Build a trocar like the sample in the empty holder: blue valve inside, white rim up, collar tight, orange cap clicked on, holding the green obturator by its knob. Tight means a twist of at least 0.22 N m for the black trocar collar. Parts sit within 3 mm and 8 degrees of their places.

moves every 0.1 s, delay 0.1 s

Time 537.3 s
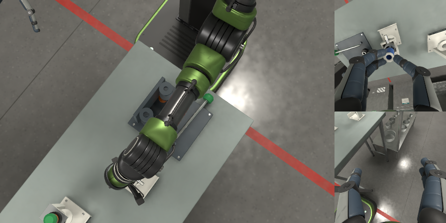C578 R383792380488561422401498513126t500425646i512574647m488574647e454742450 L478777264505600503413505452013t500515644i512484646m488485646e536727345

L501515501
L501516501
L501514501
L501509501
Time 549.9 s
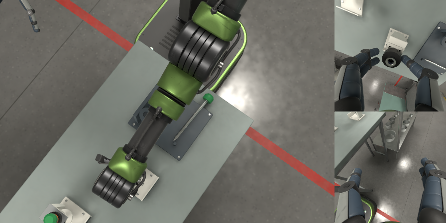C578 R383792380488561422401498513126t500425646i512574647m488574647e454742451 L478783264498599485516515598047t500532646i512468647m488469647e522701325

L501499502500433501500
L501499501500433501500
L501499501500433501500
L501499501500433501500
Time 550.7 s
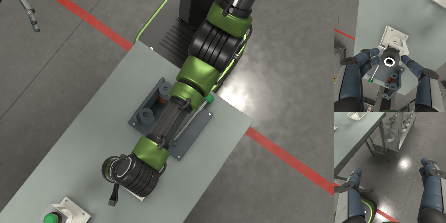C578 R383792380488561422401498513126t500425646i512574647m488574647e454742450 L478783264515599501401515500047t500532646i512468647m488469647e532720337

L501500500499433501500
L501499500499437500500t500496500i500504500m500504500
L500499500499455501500t500492500i500507500m500507500
L499499500499476500500t500495499i500504499m500504499
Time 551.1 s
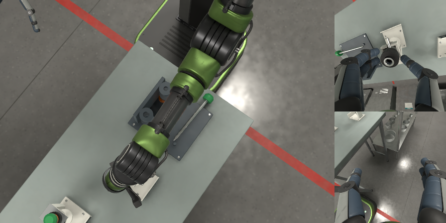C578 R383792380488561422401498513126t500425646i512574647m488574647e454742450 L478783264511599509420514441040t500529646i512471647m488472647e533724342

L500499500499491500500t500497500i500503500m500503500
Lt500495500i500505500
Lt500496500m500499500
Lt500499500i500501500m500501500
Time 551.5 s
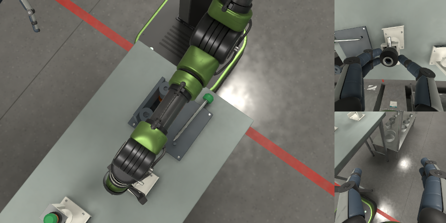C578 R383792380488561422401498513126t500425646i512574647m488574647e454742450 L478783264511599509425514435034t500525646i512474647m488473647e533724343

Lt500494497i500505498m500507498
L501500501500504500500t500488496i500510497m500512497
L501500502500523500500t500485494i500513496m500513496
L501499503501545500500t500486495m500512497
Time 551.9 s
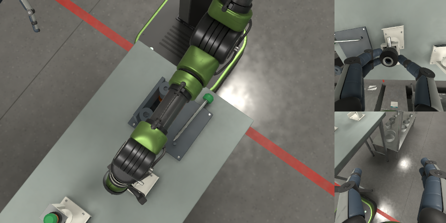C578 R383792380488561422401498513126t500425646i512574647m488574647e454742450 L478783264512599508420514441031t500523644i512475646m488475646e533724342

L501499503501560500500t500491498i500509498m500509499
L500499502500566500500t500490498m500509498
L501499502500568501500t500488497i500511497m500511497
L501499502501568501500t500487496i500512497m500512497
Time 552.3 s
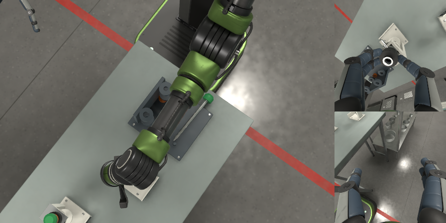C578 R383792380488561422401498513126t500425646i512574647m488574647e454742450 L478783264515599498402515512031t500523645i512475646m488475647e532720338

L502500502501568501500t500486495i500513496m500513496
L502500502501568500500
L502500501501568500500
L503499501501568499500
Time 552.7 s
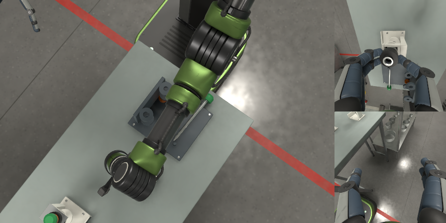C578 R383792380488561422401498513126t500425646i512574647m488574647e454742450 L478783265507599487451514586030t500523644i512476646m488475646e528712330

L503499501500568499500
L503499501500568499500
L503499500500568499500
L503499500500568499500
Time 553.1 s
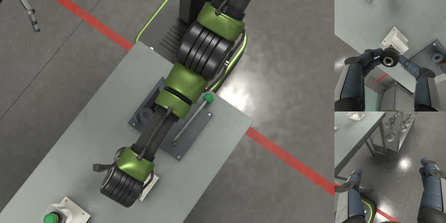C578 R383792380488561422401498513126t500425646i512574647m488574647e454742450 L479783265497599486520514597031t500524644i512476646m488476646e522701325

L503499500500568499500
L503499499500568499500
L502499499499568499500i500511497m500510497
L502499498499568500500
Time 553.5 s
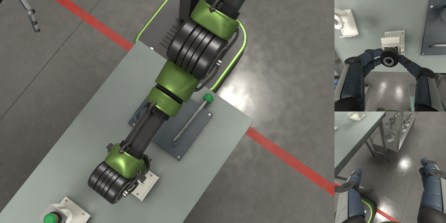C578 R383792379488561422401498513126t500425646i512574647m488574647e454742450 L479783264487599494585514551031t500524644i512477646m488476646e519701327

L501499499498568500500
L501499498498568500500
L500500498498568500500
L500499498498568500500
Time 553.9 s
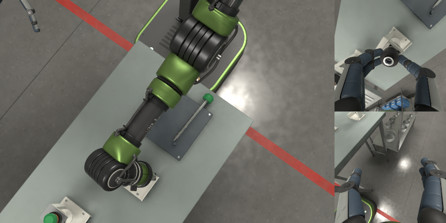C578 R383792380488561422401498513126t500425646i512574647m488574647e454742450 L479783264486599507592515463031t500524644i512476646m488476646e522711334

L499499498498568500500
L499499499498568500500
L499499499499568501500
L499500500499568501500
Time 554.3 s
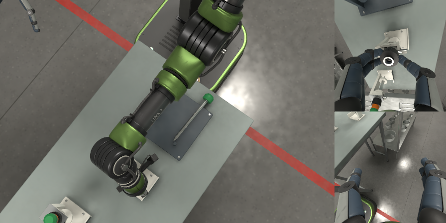C578 R383792380488561422401498513126t500425646i512574647m488574647e454742450 L479783264494599514544515412031t500524644i512476646m488476646e526720341

L499500500499568501500
L499500500499564501500t500489497i500508498m500508498
L499499500499546501500t500496499i500503499m500503499
L500499500499525501500t500501500i500499500m500499500
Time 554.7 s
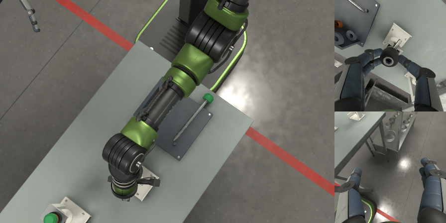C578 R383792380488561422401498513126t500425646i512574647m488574647e454742450 L478784264505599514472515405031t500524644i512476646m488475646e531724343

Lt500502500i500498500m500498500
Lt500504500i500497500m500497500
Lt500504500i500497500m500496500
Lt500505501i500495500m500496500
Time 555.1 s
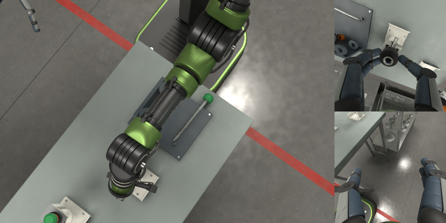C578 R383792380488561422401498513126t500425646i512574647m488574647e454742450 L478783263505599513464514408039t500528644i512472647m488472646e531724344

Lt500504501
Lm500498500
Lt500502500i500499500
L502499501500488500500t500501500
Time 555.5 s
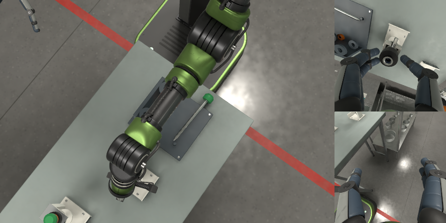C578 R383792380488561422401498513126t500425646i512574647m488574647e454742450 L478783263505599513465514407046t500532645i512468647m488469646e531724344

L502500502500466500500
L502499502500446500500
L502499502500436500500
L502498501499433500500
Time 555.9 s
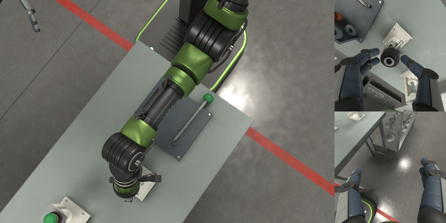C578 R383792380488561422401498513126t500425646i512574647m488574647e454742450 L479784264496599514526515405046t500532645i512468647m488469646e529723343

L503499501499433499500
L502499501500432499500
L502499501500432499500
L502499501500432499500
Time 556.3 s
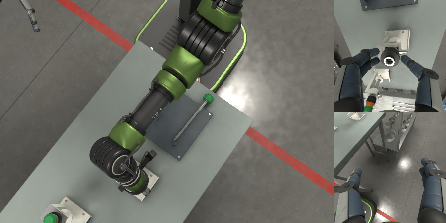C578 R383792380488561422401498513126t500425646i512574647m488574647e454742450 L479784264488599508583515446046t500532645i512468647m488469646e523716338

L502499502500433499500
L502498502500433500500
L502498502500433500500
L502498502500432500500
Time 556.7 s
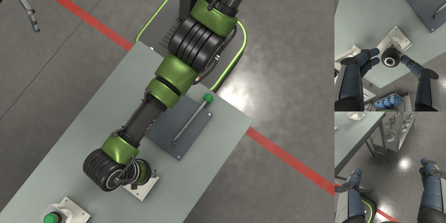C578 R383792380488561422401498513126t500425646i512574647m488574647e454742450 L478784264486599495593515533046t500532645i512468647m488469646e520705330

L502498502501432500500
L502498503501432500500
L502498503501433500500
L502498503501433500500
